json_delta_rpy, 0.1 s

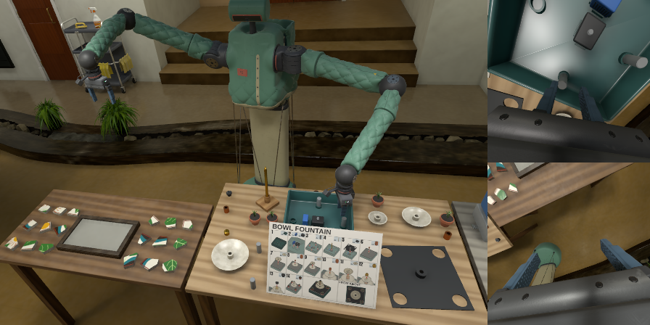R 700 -575 543, 0 0 -100, 0 -100 0, 110. L 701 629 120, 0 0 -100, -91 -41 0, 39. Base. Camera 1815 703 1263, -71 -34 -62, -37 92 -9

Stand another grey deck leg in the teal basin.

{"left": {"position": {"x": 3.8, "y": -24.5, "z": 9.0}, "grip": 0.40}}
